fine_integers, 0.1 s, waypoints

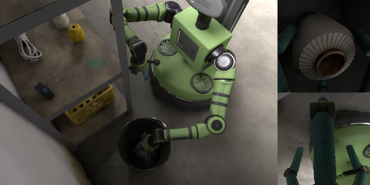R 411 -42 371, 0 0 -100, 0 -100 0, 102. L 594 255 104, 32 -11 -94, 89 -32 34, 99. Camera 759 460 1406, -25 -36 -90, -81 58 -1
41073,-4201,37117,-31407,9,-11,10194,59389,25543,10401,23308,16355,2818,9864

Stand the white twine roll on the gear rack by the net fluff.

41092,-4175,37157,-31410,8,0,10197,59237,25562,11119,23380,16439,2694,8912
